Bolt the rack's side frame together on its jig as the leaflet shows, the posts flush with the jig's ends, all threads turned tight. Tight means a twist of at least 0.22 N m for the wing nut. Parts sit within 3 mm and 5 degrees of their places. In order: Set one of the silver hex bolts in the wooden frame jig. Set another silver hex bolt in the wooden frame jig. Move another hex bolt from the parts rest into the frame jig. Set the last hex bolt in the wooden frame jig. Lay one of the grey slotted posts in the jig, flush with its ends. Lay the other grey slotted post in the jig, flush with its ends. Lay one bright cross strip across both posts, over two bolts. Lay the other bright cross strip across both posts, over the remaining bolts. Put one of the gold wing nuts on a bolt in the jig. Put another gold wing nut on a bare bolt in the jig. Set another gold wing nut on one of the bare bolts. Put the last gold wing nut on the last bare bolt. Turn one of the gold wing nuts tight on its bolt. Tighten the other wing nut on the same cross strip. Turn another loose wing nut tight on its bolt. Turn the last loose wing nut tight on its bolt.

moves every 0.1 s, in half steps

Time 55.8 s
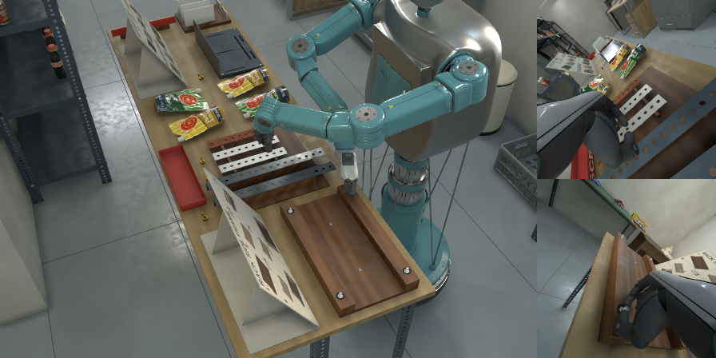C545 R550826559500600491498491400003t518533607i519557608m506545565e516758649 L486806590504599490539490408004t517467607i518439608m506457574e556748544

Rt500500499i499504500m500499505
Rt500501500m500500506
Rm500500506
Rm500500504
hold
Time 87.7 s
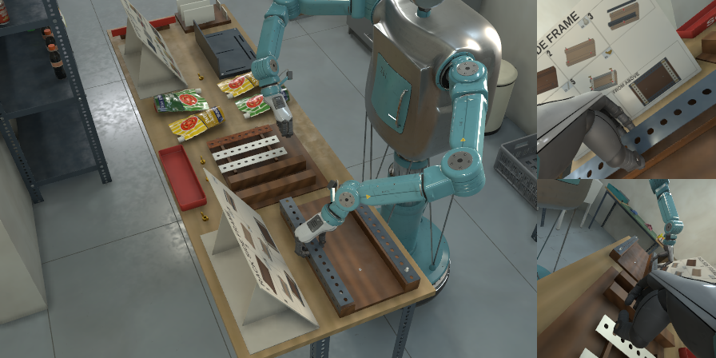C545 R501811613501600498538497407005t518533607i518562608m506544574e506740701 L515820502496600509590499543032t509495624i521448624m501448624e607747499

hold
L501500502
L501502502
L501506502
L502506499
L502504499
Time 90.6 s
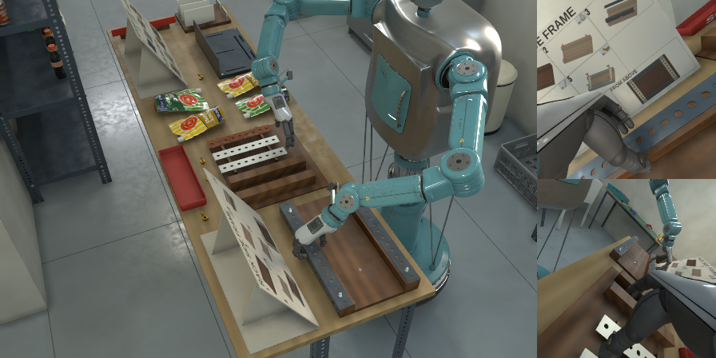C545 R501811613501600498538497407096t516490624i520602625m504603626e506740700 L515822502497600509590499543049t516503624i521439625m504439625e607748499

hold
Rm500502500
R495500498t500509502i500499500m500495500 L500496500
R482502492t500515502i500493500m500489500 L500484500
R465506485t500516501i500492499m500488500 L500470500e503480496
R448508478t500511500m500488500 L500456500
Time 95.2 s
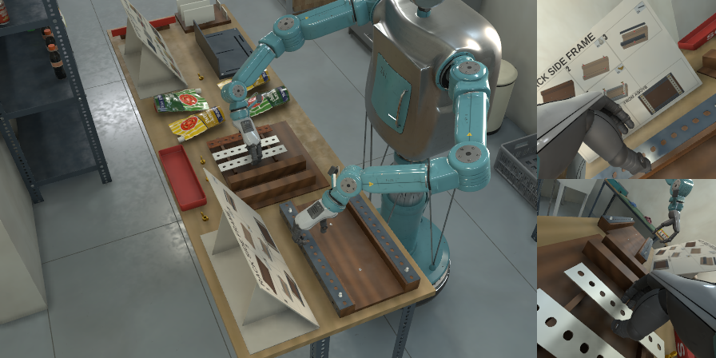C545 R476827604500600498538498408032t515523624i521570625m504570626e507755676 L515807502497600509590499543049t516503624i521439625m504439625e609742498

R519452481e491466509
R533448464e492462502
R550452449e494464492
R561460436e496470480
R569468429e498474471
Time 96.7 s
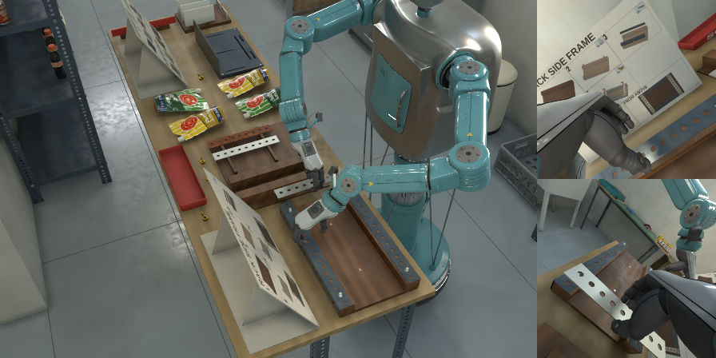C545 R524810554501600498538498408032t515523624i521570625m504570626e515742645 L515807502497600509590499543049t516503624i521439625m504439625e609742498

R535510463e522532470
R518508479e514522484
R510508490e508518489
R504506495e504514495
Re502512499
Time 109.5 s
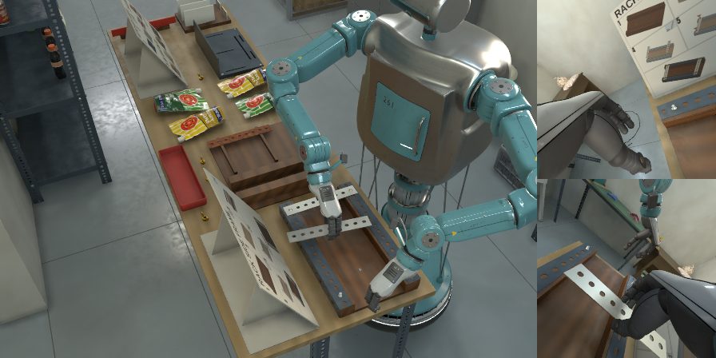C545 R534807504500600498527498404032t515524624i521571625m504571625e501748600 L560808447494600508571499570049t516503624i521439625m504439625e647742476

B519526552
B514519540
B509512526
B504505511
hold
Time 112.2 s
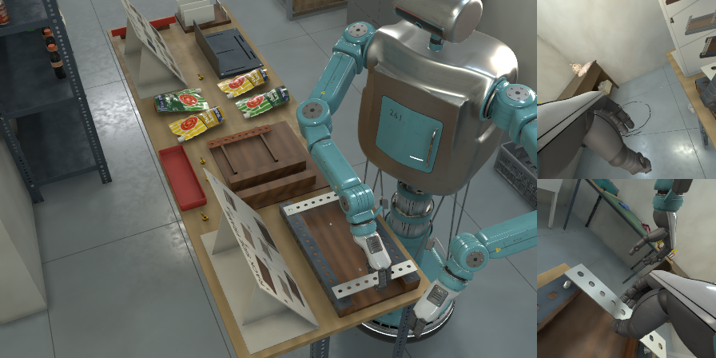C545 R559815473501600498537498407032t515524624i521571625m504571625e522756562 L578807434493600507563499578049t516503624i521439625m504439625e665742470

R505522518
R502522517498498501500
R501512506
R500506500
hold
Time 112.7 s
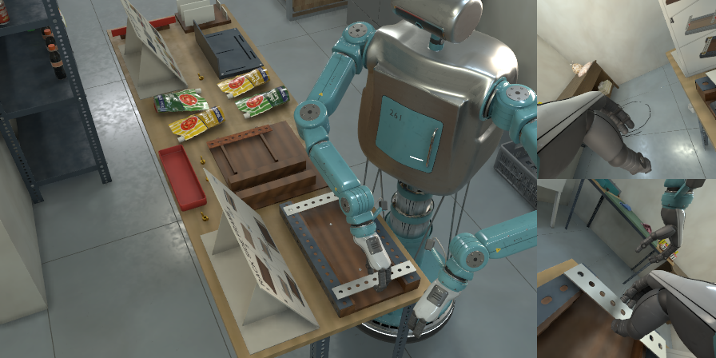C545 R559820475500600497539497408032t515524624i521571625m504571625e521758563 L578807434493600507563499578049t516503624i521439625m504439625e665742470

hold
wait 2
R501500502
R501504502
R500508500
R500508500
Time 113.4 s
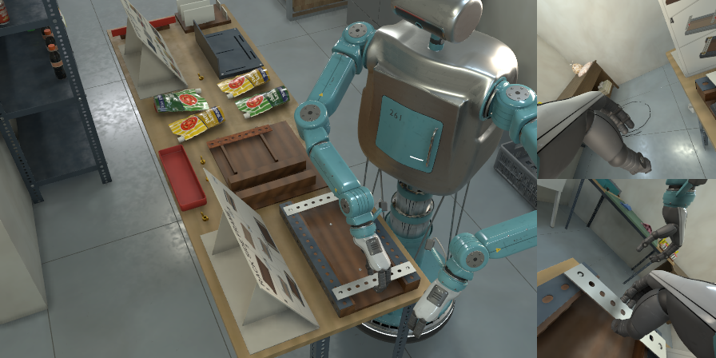C545 R559821475500600497539497408032t515524624i521571625m504571625e521759564 L578807434493600507563499578049t516503624i521439625m504439625e665742470

R500506500
R500506500
R500508500
Rt499509499m500496499
hold
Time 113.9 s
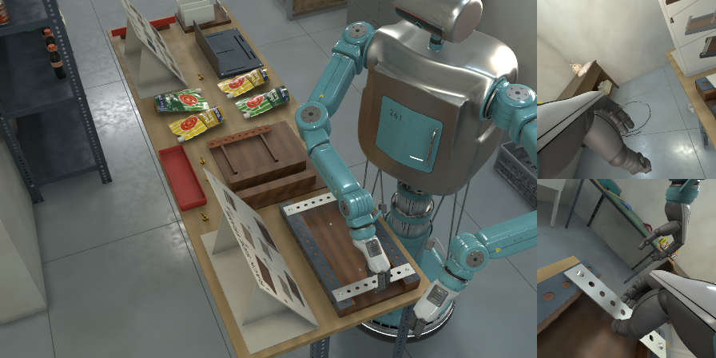C545 R559822475500600497539497408032t515524625i521570625m504571625e522760564 L578807434493600507563499578049t516503624i521439625m504439625e665742470

hold
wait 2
R500500500t500506499i500496499m500497499
Rt500501500i500499500m500499500
Rt500499500i500501500m500501500
Rt500499500i500502500m500502500
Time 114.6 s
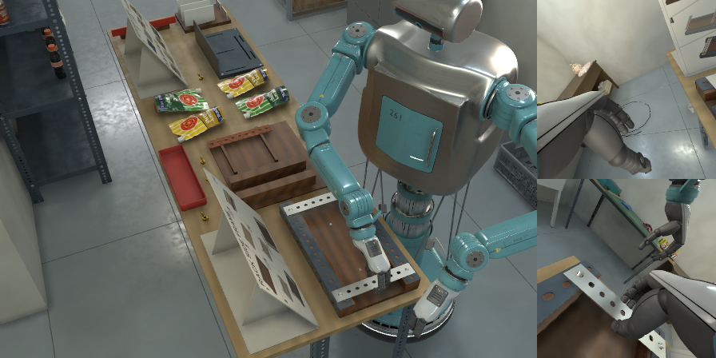C545 R559823475500600497539497408034t514522625i521571626m503571626e522760564 L578807434493600507563499578049t516503624i521439625m504439625e665742470

Rt500498500i500502500m500502500
Rt500498500i500503500m500503500
Rt500495500i500504500m500504500
Rt500497500i500502500m500502500
Rm501501500
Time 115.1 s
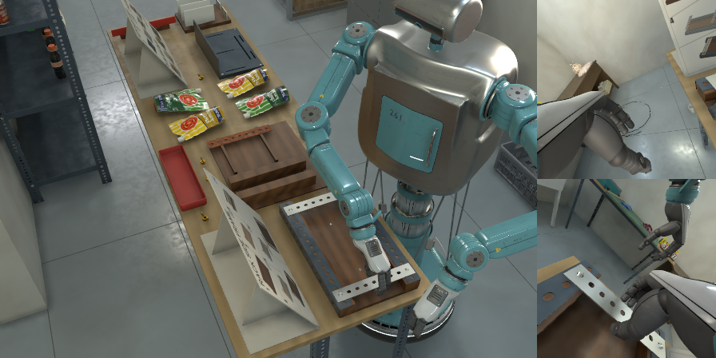C545 R559822475500600497539497408042t514519625i521575626m503575626e522760564 L578807434493600507563499578049t516503624i521439625m504439625e665742470

hold
hold
hold
R500486500t501500500
R500470500
R500460500
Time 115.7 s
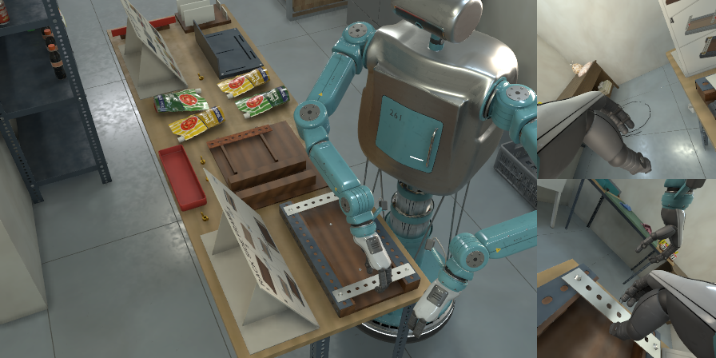C545 R559818475500600496539497408042t515518625i521575626m504576626e521759564 L578807434493600507563499578049t516503624i521439625m504439625e665742470

R500460500
R500468500
R500480500
R500490500
hold
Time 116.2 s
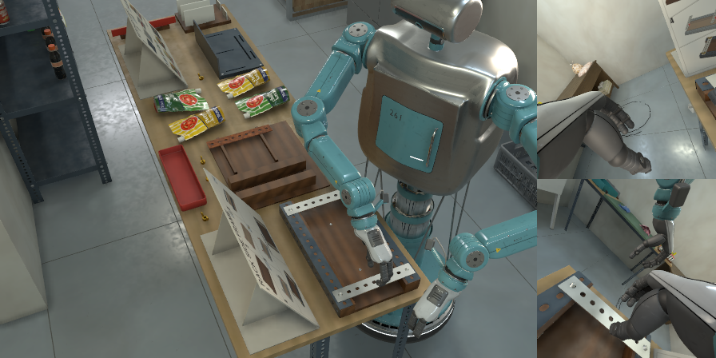C545 R559812475500600497539497408042t515518625i521575626m504576626e519755563 L578807434493600507563499578049t516503624i521439625m504439625e665742470

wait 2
Ri500501500m500499499
Rt500493500i499509501m500490495
Rt500482501i497519501m500477480
Rt500475499i495526499m501471461
Rt500477497m502480457
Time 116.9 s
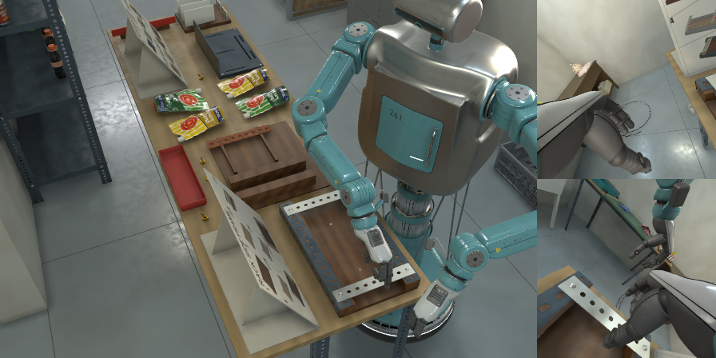C545 R559812475500600497539497408060t515498625i517598626m505547595e519755563 L578807434493600507563499578049t516503624i521439625m504439625e665742470

Ri497511497m501491474
Rm501499489
Rm500500496
Ri500501500
Rm500500498 Li497474502m501514485
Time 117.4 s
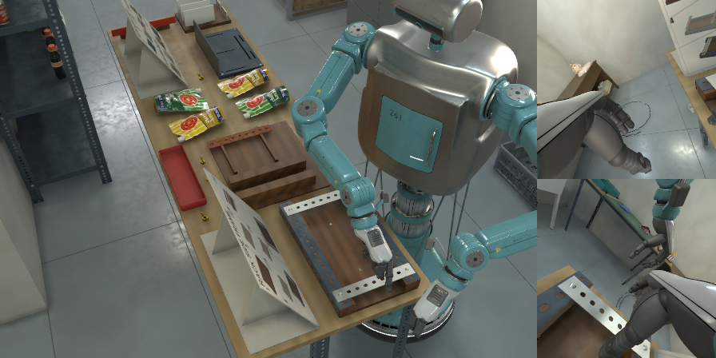C545 R559812475500600497539497408072t515488623i515606624m506544575e519755563 L578807434493600507563499578049t516503624i521439625m504439625e665742470

Lt499506500i496463501m502520456
Lt500509499i496465499m502511456
Li497481497m501503472
Lt500504499i498490497m500500491
Lm500500495
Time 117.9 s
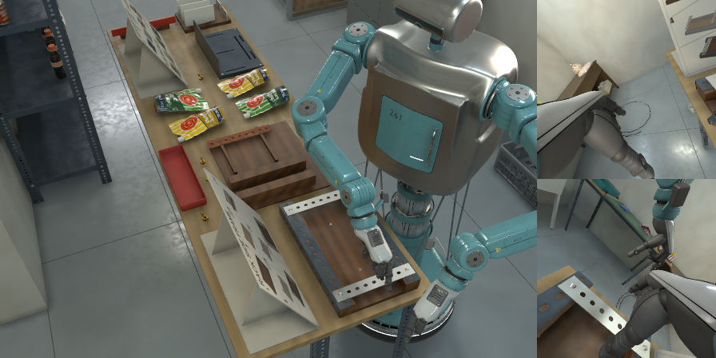C545 R559812475500600497539497408072t515488623i515606624m506544574e519755563 L578807434493600507563499578068t515511623i516399625m506457578e665742470

hold
hold
Lm500500499
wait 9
R488498516t500504501i500499500e481492510 Lt500499500i500502500
R475494534t500512502i500494502 Lt500494502i500507501
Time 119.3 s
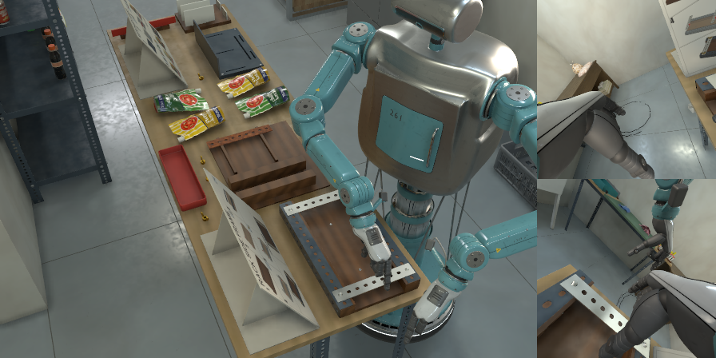C545 R558812476500600497538497408071t515489623i515605624m506544574e517755564 L578807434493600507563499578069t515512623i515398625m506456574e665742470

R461492550t500515501i500489502 Lt500489501i500511500
R450494563500502500500t500514496i500485498 Lt500486500
R436494579500510500500t500511491 Lt500489498i500504498
R425492594500518500500t501512483i500491490 Lt500491493i500506490
R419492604501528497500t501510486i501490484e426494603 Lt500489486i500511482
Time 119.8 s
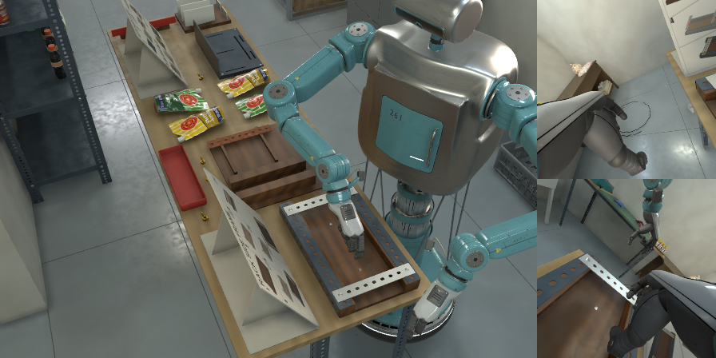C545 R542810497499600495530496405036t516513612i515584619m506544574e499754581 L578807434493600507563499578042t515493620i515416621m506456574e665742470

R419492604501534497500t501511491i501489487e436494609 Lt501489485i501510484
R418492602500536500500t501511496i501490492e448498611 Lt501489489i501509491
R418492601500536500500t501507499i501490498e459498615 Lt501488495i501510498
R417492599499538498500t500502500i501494500e469494616 Lt501491498i501505500
R417490599499538498500i501495500e479492618 Lt500497499i500505500
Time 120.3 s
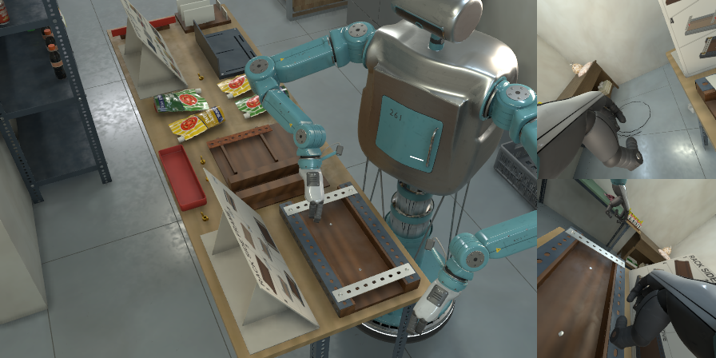C545 R520808524499600494496494400018t517523607i517569608m506544574e486753612 L578807434493600507563499578018t517476607i517429608m506456574e665742470

R417490599500538500500i500497500e487484616 Li500504500
R416486597500536500500t500501500
R415484595500536500500t500503500 Lt500498500
R411484593500536500500t500503499i500496499m500500499 Lt501500500
R406486587498538501500t500502500i500500499m500500501 Lt501497499i501504498m500500499
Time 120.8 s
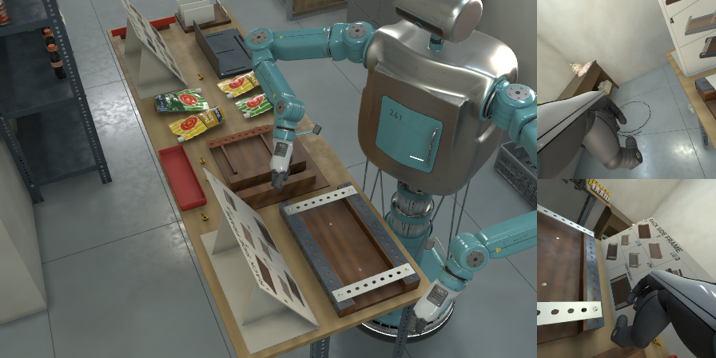C545 R499804547498600493467493406015t517525607i517566608m506544574e486748642 L578807434493600507563499578016t517476607i517433608m506456574e665742470

R400488580498538501500t500502499i500498499m500500499 Lt500498500i500500499m500500501
R393496566500536500500t501501500i500502500m500500501 Lt500498499i500502499m501500500
R386508549500534500500 Lt500499500i500498501m500500501
R383526519498526501500 Li500499501
R384544491499516503500e488510470
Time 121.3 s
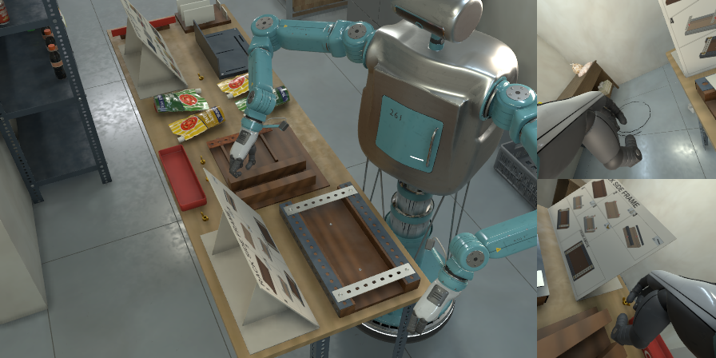C545 R470805562496600493440492421013t518527606i518567607m506543575e490744656 L578807434493600507563499578013t517473606i518434607m506457574e665742470

R392558467501508502500e480520441
R401564451e477530424
R411572439e481538408
R420570434
R444556446
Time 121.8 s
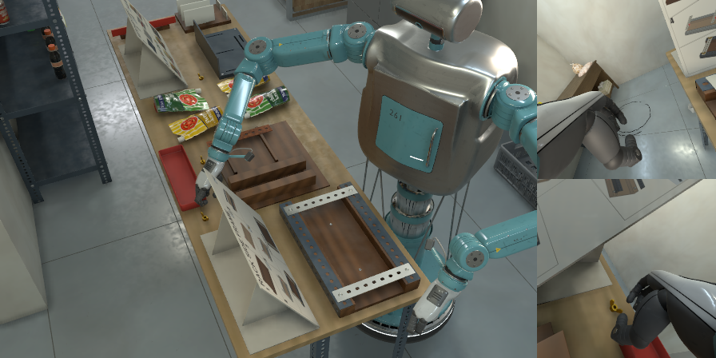C545 R443823548495600494437492423013t518527606i518567607m506543575e485751636 L578807434493600507563499578013t517473606i518433608m506457575e665742470

R467538463
R483520477
R491512487
R495506491
hold
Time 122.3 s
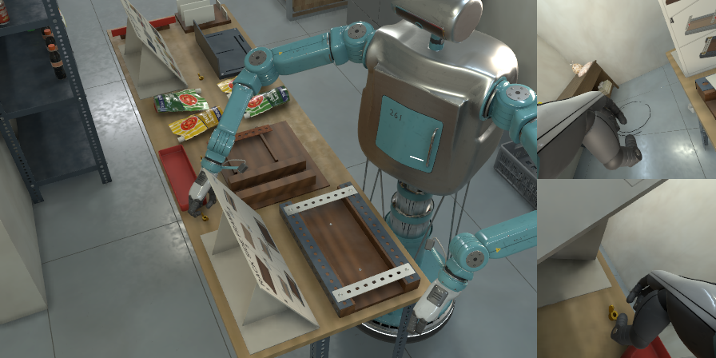C545 R439828544495600494437492423013t518527606i518567607m506543575e485755627 L578807434493600507563499578013t517473606i518433608m506457575e665742470

hold
R499500498
hold
hold
hold
R500520500500492500500
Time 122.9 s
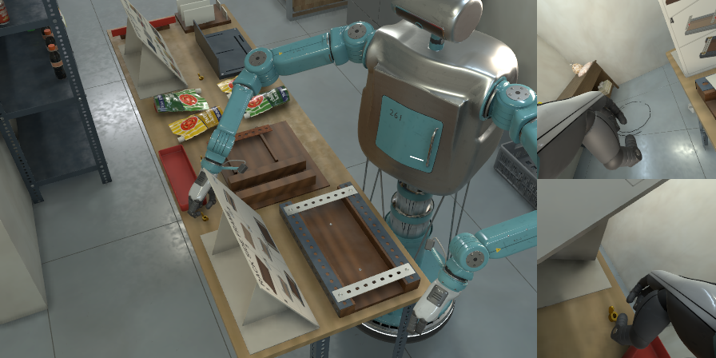C545 R439828543495600493437491423013t518527606i518567607m506543575e485755626 L578807434493600507563499578013t517473606i518433608m506457575e665742470

R500538500500486500500
R500542500500490500500
R499532498
R502520499
R500512500
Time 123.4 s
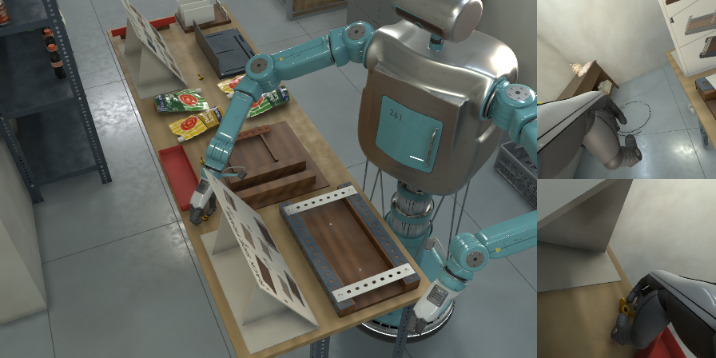C545 R439836543495600493442492419013t518527606i518567607m506543575e486759623 L578807434493600507563499578013t517473606i518433608m506457575e665742470

hold
R500502500
hold
Rt499500500
R500502500t499499501
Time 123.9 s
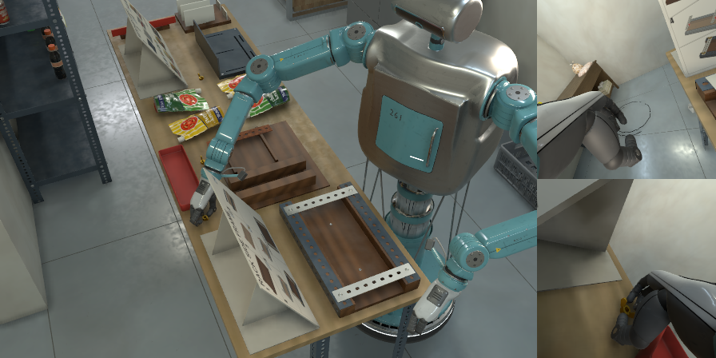C545 R439836543495600493442492419013t518527606i518567607m506543575e487759623 L578807434493600507563499578013t517473606i518433608m506457575e665742470

Rt500503501i500497501
Rt500505500i500496500
Ri500495500
Ri500495500
Ri500495500
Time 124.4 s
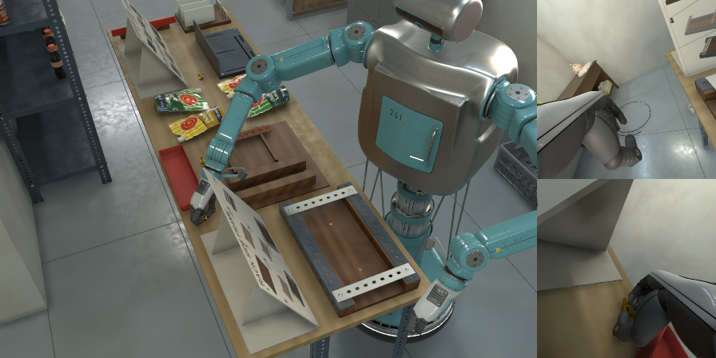C545 R439837543495600493442492419006t517532606i518562608m506543575e487759623 L578807434493600507563499578013t517473606i518433608m506457575e665742470

Ri500495500
Rt501502501i501495500
Rt500499500i500499499m500500499
Rt501501499i501498498m500500497
hold
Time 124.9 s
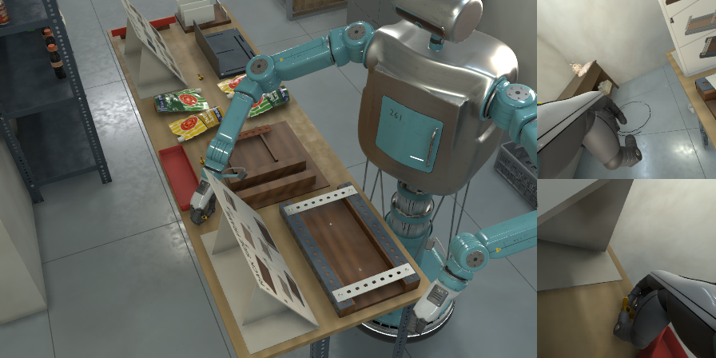C545 R439837543495600493442492419004t517532606i518559608m506543574e487759623 L578807434493600507563499578013t517473606i518433608m506457575e665742470

Rt501503499i501496499m500500497
Rt500503499m500500497
Rm500500497
Rm500500497
Ri500496498m500500497
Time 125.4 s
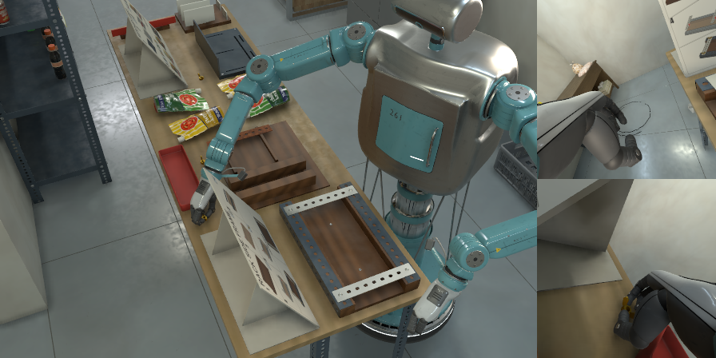C545 R439837543495600493442492419003t518533606i519559608m506544569e487759623 L578807434493600507563499578013t517473606i518433608m506457575e665742470

R500500500
R500492500m500500497
R500482500
R501470502
R508460507
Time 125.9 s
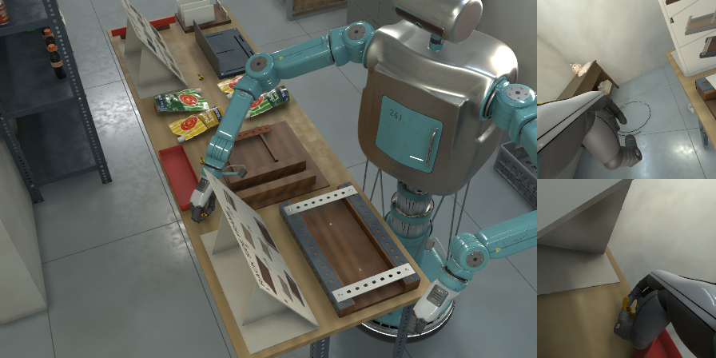C545 R439833543495600493442491419003t518533606i518559608m506544565e486758625 L578807434493600507563499578013t517473606i518433608m506457575e665742470

R521446518e492466545
R539436531e495462564
R563428546e501460583
R583424553e510458595
R598426552
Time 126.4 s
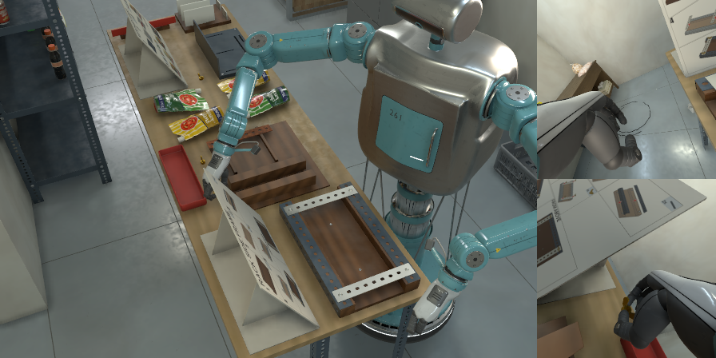C545 R449818551494600493442491419003t518533606i518559608m506544565e486748643 L578807434493600507563499578013t517473606i518433608m506457575e665742470

R608434538
R615448507501498497500
R616466472501496497500
R608484436501490497500
R594500409502484499500e479524409
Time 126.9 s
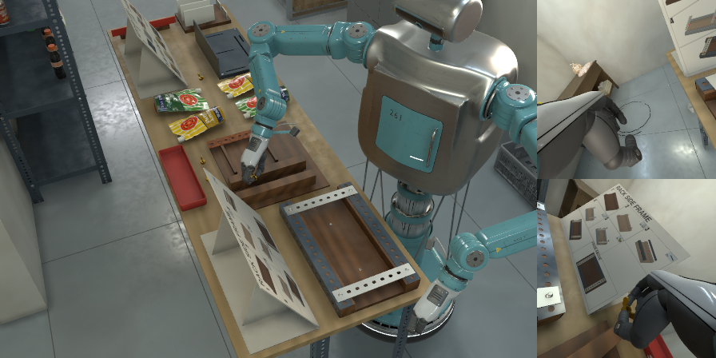C545 R478804553495600493443491418003t518533606i518559608m506544565e487746647 L578807434493600507563499578013t517473606i518433608m506457575e665742470

R582510395500482500500e482526390
R577514389500482500500e491528380
R573518386500482500500e501530379
R570516385500482500500e511526381
R569516386499482498500e521522382
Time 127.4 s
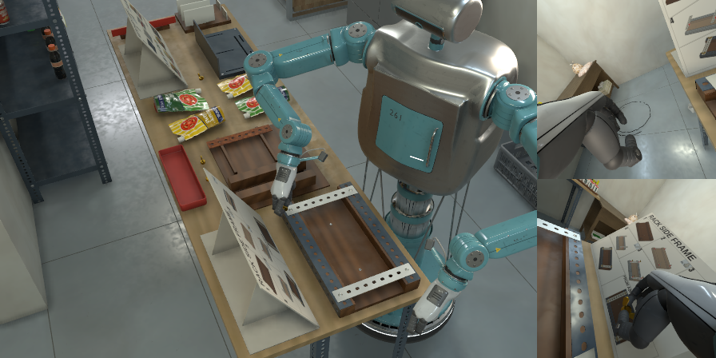C545 R501808522496600493459492409003t518533606i518559608m506544565e485753615 L578807434493600507563499578013t517473606i518433608m506457575e665742470

R566516386499482498500e532518386
R566516386498484501500e542516387
R568518385498484501500e551514391
R565520384498482501500e561510393
R563520385498482501500e572508396
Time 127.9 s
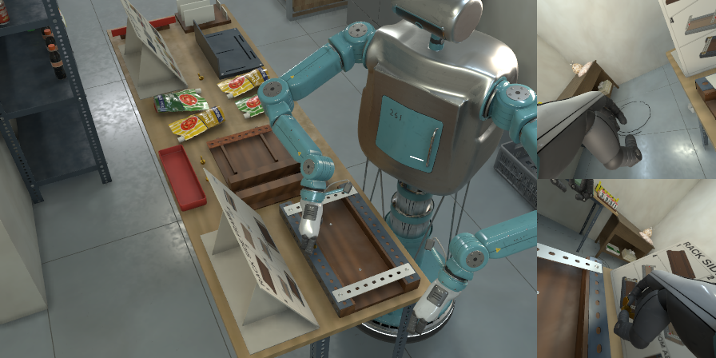C545 R519812491498600492474492404003t518533606i518559608m506544565e498757585 L578807434493600507563499578013t517473606i518433608m506457575e665742470

R563522385497482499500e584508399
R560522391497484499500e593506407
R543520418498488501500
R526516450498492501500
R511510474
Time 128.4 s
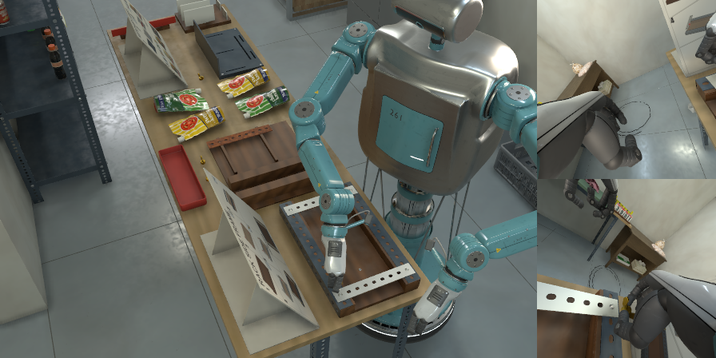C545 R533818468499600492486492401003t518533606i518559608m506544565e518758565 L578807434493600507563499578013t517473606i518433608m506457575e665742470

R505506484497498499500
R502504492
R501504497
hold
hold
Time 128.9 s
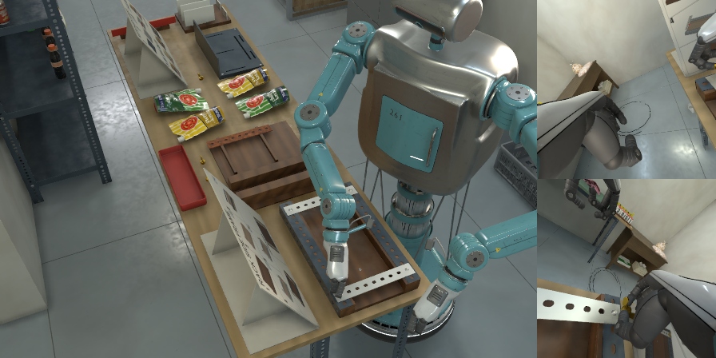C545 R534819465499600491487491401003t518533606i518559608m506544565e521759563 L578807434493600507563499578013t517473606i518433608m506457575e665742470

hold
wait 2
R508510498506500499500
R514518497510500497500
R514518497508500498500
R504514500
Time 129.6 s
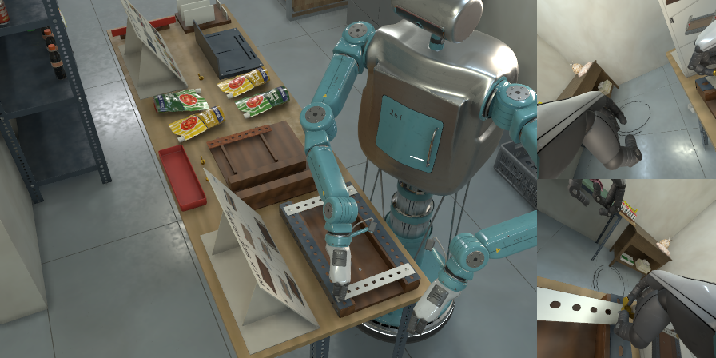C545 R536821465500600495487495401003t518533606i518559608m506544565e525759561 L578807434493600507563499578013t517473606i518433608m506457575e665742470

R500510500
R500506500
R500504500
hold
R500502500
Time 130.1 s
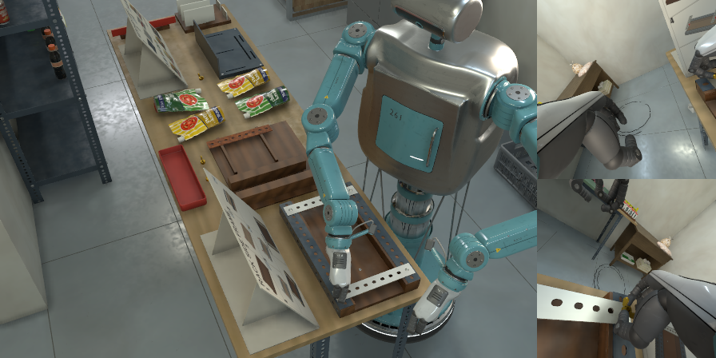C545 R536823465500600496487496401003t518533606i518559608m506544565e526760561 L578807434493600507563499578013t517473606i518433608m506457575e665742470

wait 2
Rt500501499i500498499
Rt500500501i500499500
Rt500499500i500501500
Rt500498501i500502500
Rt500497500i500503500
Rt500496501i500503500
Rt500497499i499504499m500500502
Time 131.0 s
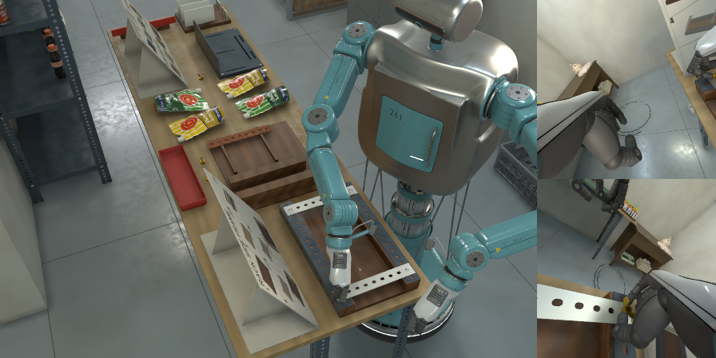C545 R536823465500600496487496401008t518530607i518562608m506544565e527760561 L578807434493600507563499578013t517473606i518433608m506457575e665742470

Rt500499499m500500505
Rm500500506
Rm500500506
Rm500500504
Rm500500503
hold
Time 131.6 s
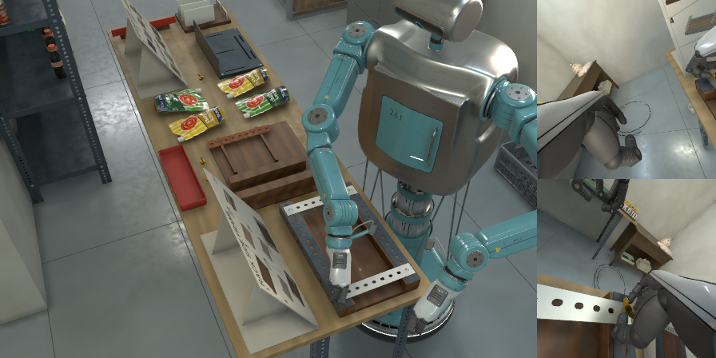C545 R536823465500600496487496401011t518529606i517565608m506543573e527760561 L578807434493600507563499578013t517473606i518433608m506457575e665742470

hold
R500480500 L498484508499506498500
R497460504 L497470520499514498500
R489450522 L493462542497522499500
R480454547e426478539 L487466566496528497500
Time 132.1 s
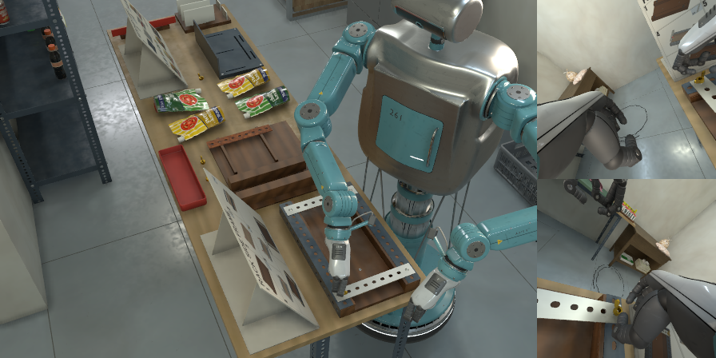C545 R534815468500600496487496401011t518529606i517566608m506543574e521757563 L577802440495600506572500570013t517473606i518433608m506457575e667740471

R464462578e403482565 L483474591495534496500
R455474603e398490586 L479482609494540497500
R450484615e406494600 L479494618494542497500
R449488618e418494605 L481502617496542497500
R449492618e430490607 L486510593496534497500
